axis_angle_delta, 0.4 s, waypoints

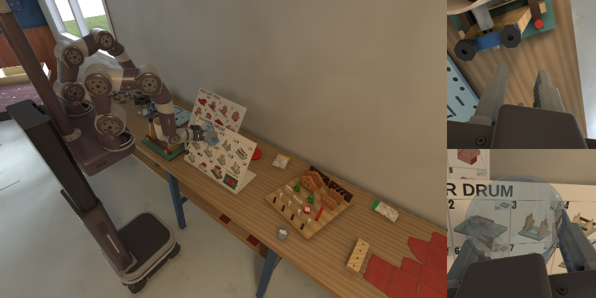R 447 -345 287, 91 -19 -36, -7 -94 33, 72. L 410 193 208, -1 0 -100, -88 48 0, 33. Base. Camera -217 -1008 993, 57 49 -65, 65 -76 0

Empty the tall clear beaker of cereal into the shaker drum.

right position: -1.4 -10.4 -0.5; rotation: 0.63 0.11 -0.77 16.1; gripper: 6.9
left position: 0.0 0.0 0.0
base: 0.0 0.0 0.0
